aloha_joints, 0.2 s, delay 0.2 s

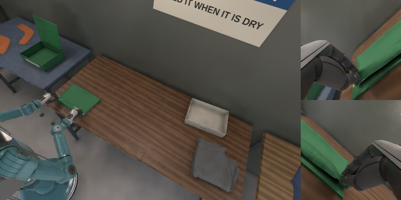R joints 20 25 -49 116 -37 -62 65, 514 -112 36, 59 0 -81, 81 0 59, 0, tips 15 39 124, 21 50 126, 4 49 126. L joints 16 25 -41 116 -33 -56 59, 524 139 35, 58 0 -81, -81 0 -58, 0, tips 18 -44 122, 21 -58 126, 3 -51 123. Torso joints 289. Base. Camera 156 -791 1166, 54 20 -81, 46 -88 10
[0.273, 0.430, -0.708, 2.019, -0.582, -0.975, 1.031, 0.00, 0.018, -0.044, 0.122, 0.021, -0.058, 0.126, 0.003, -0.051, 0.123, 0.351, 0.436, -0.860, 2.018, -0.637, -1.089, 1.134, 0.00, 0.015, 0.039, 0.124, 0.021, 0.050, 0.126, 0.004, 0.049, 0.126, 0.289, 0.000, 0.000, 0.000]

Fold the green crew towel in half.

[0.260, 0.432, -0.707, 2.022, -0.595, -0.970, 1.039, 0.00, 0.020, -0.076, 0.103, 0.019, -0.030, 0.112, 0.005, -0.043, 0.119, 0.349, 0.447, -0.877, 2.020, -0.649, -1.095, 1.154, 0.00, 0.020, 0.078, 0.102, 0.018, 0.023, 0.111, 0.005, 0.036, 0.118, 0.289, 0.000, 0.000, 0.000]
